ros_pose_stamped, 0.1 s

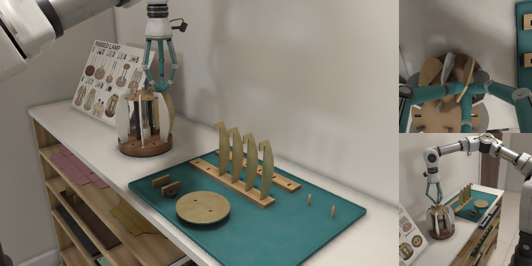R 565 120 193, 1 1 -100, -55 -84 -1, 0, tips 0 -8 199, 4 4 199, -4 4 199. Base. Camera 59 -778 478, 54 75 -39, 81 -58 -1
pose: {position: {x: 0.5651, y: 0.1204, z: 0.1933}, orientation: {x: -0.958, y: 0.286, z: -0.003, w: 0.006}}
gripper: {position: 0.0003}
thumb: {thumb_x: 0.0000, thumb_y: -0.0080, thumb_z: 0.1991}
index: {index_x: 0.0044, index_y: 0.0039, index_z: 0.1991}
middle: {middle_x: -0.0043, middle_y: 0.0039, middle_z: 0.1991}
base: {forward: 0.0000, left: 0.0000, turn_left: 0.000}

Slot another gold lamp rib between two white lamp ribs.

pose: {position: {x: 0.5651, y: 0.1202, z: 0.1910}, orientation: {x: -0.958, y: 0.286, z: -0.003, w: 0.006}}
gripper: {position: 0.0066}
thumb: {thumb_x: 0.0000, thumb_y: 0.0056, thumb_z: 0.1944}
index: {index_x: -0.0094, index_y: -0.0056, index_z: 0.1921}
middle: {middle_x: 0.0107, middle_y: -0.0070, middle_z: 0.1921}
base: {forward: 0.0000, left: -0.0001, turn_left: 0.000}
